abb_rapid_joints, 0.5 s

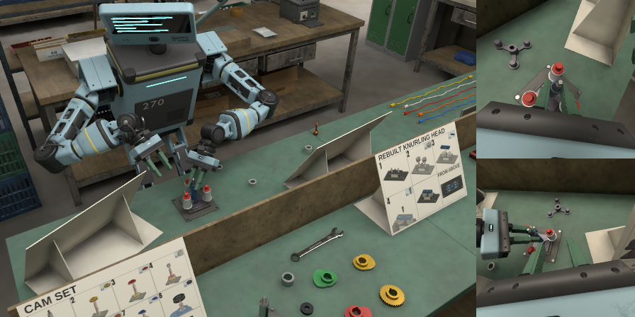R joints 74 50 -48 137 44 -83 -133, 481 -169 180, 65 27 -71, 39 -92 0, 42. L joints 94 21 -83 101 -125 52 24, 520 -74 95, 35 -60 -72, -86 -51 0, 20. Torso joints 431. Base. Camera 1640 -552 1130, -69 41 -60, 51 86 0
T_ROB_R: MoveAbsJ [73.5,50.3,-48.3,137.1,44.3,-83.2,-133.2], vmax, fine, tool0;
T_ROB_R: g_MoveTo 42.2;
T_ROB_L: MoveAbsJ [94.3,21.4,-83.4,101.5,-124.6,51.7,24.5], vmax, fine, tool0;
T_ROB_L: g_MoveTo 20.3;
Set_torso [430.7];
Set_base [0.0,0.0,0.0];

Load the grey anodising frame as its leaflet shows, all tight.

T_ROB_R: MoveAbsJ [73.6,50.3,-48.2,137.1,44.3,-83.3,-133.2], vmax, fine, tool0;
T_ROB_L: MoveAbsJ [94.3,21.4,-83.3,101.5,-124.6,51.8,24.5], vmax, fine, tool0;
T_ROB_L: g_MoveTo 43.5;
Set_base [-0.1,0.0,0.0];
